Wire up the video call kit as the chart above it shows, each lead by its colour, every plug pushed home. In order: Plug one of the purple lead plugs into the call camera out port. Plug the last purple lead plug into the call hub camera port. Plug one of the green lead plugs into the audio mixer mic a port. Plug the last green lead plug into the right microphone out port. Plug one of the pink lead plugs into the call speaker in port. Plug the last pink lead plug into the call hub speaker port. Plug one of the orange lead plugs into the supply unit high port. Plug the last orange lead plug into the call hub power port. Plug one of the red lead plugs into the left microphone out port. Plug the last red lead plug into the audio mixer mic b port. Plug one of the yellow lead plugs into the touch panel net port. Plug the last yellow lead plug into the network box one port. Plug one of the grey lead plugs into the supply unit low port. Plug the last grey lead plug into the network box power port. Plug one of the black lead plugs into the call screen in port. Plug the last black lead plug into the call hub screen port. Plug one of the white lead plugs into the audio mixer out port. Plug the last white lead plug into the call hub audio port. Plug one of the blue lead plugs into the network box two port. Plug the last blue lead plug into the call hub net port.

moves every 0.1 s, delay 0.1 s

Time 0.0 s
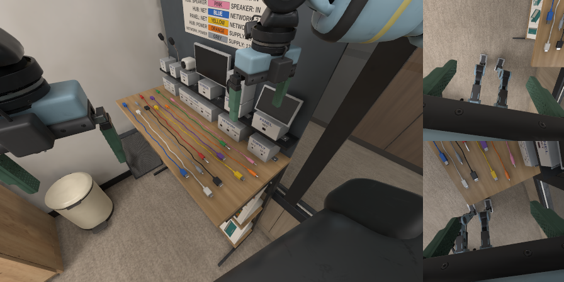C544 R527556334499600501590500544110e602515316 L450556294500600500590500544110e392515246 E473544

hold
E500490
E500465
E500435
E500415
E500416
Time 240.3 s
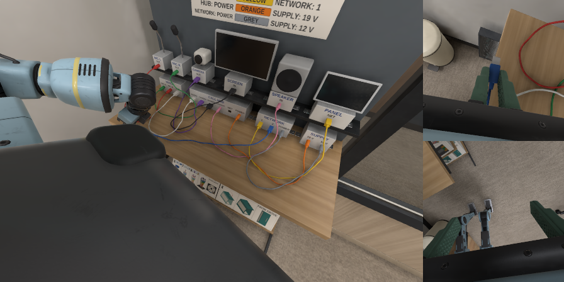C550 R605554240500600501570500428110e612514164 L430610366450582528548499588015e388542329 E544550

L545479490500517500500
L545484498499519500500
L541488502499519500500
L538491504500519500500e520503517
L537493505500519500500e519499515
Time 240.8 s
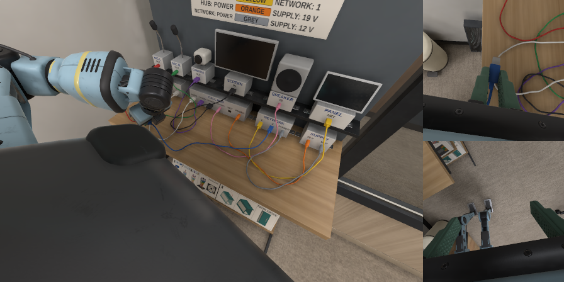C550 R605554240500600501570500428110e612514163 L452601362461582542573500568015e399545338 E544550

L535494506500520500500
L534496505500520499500
L533498504500519499500
L533499503500519500500
L532500501500519500500
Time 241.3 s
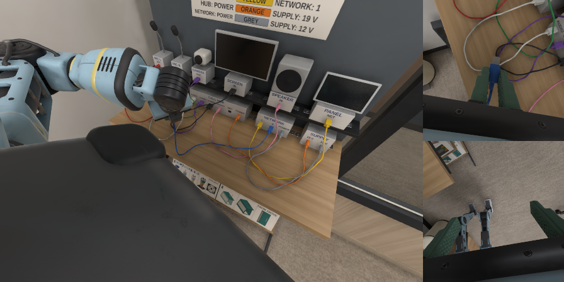C550 R605554240500600501570500428110e612514164 L471598364479582553593500538015e408546343 E544550

L532501500500520499500
L532500498499520499500
L532497497499519500500
L532495497500519500500
L531494497500519499500
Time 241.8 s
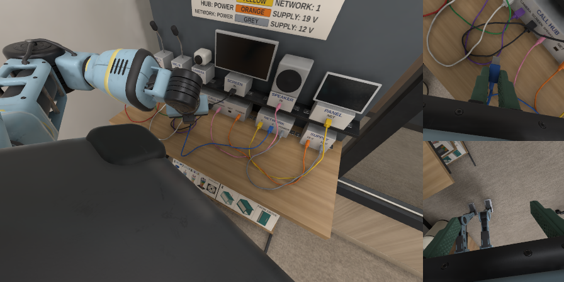C550 R605554240501600501570500428110e612514164 L488598363499582557600500502015e414547346 E544550

L531495497499519499500e510497504
L531498497499520500500e510495505
L532507496499520500500e512500505
L531517497499519500500
L530528503500518500500
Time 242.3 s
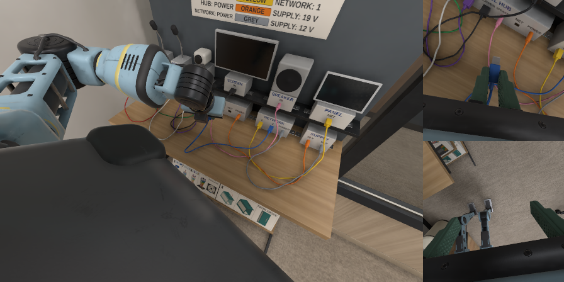C550 R605553240501600501570500428110e612514164 L507599361521583552593500463015e421547349 E544550

L527538510500517500500
L520536526500512499500
L511530540500506499500
L505524547
L503521545e509503502
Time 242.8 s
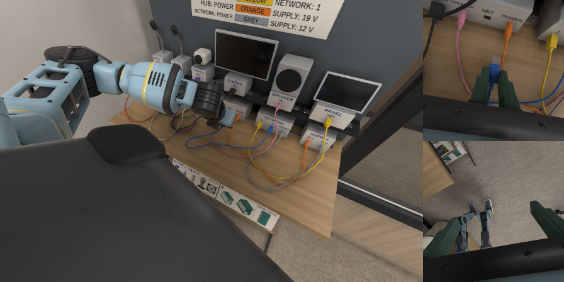C550 R605554240501600501570500428110e612514163 L517616376530583547585500447015e426553350 E544550

L503516533
L502510521
L500505510
hold
hold
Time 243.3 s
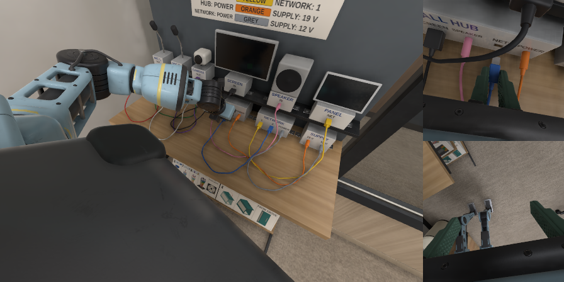C550 R605554240500600501570500428110e612514163 L518621386530583547585500447015e429554350 E544550

hold
L502499504
L504498508
L505498508
L504499507
